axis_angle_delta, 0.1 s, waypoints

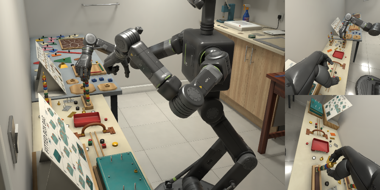R 590 -259 184, 0 0 -100, 39 92 0, 25, tips 15 27 124, 24 66 125, 6 67 125, -10 40 66, -21 39 60. L 431 203 375, -27 -28 -92, -76 65 2, 29, tips 15 -16 124, 15 -78 125, 6 -44 74, -10 -41 66, -22 -39 59. Base. Camera 525 1438 826, -14 -90 -41, -99 15 1

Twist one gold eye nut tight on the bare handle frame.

right position: 0.0 0.1 0.0; rotation: -0.44 0.26 -0.86 0.4; gripper: 1.6; thumb: 0.0 0.5 0.0; index: 0.0 -0.5 0.0; middle: 0.0 -0.5 0.0; little: 0.0 0.0 0.0
left position: 0.0 0.0 0.0; rotation: 0.29 0.39 -0.88 0.8; gripper: 3.0; thumb: 0.0 0.0 0.0; index: 0.0 0.0 0.0; middle: 0.0 0.0 0.0; ring: 0.0 0.0 0.0; little: 0.0 0.0 0.0
base: 0.0 0.0 0.0
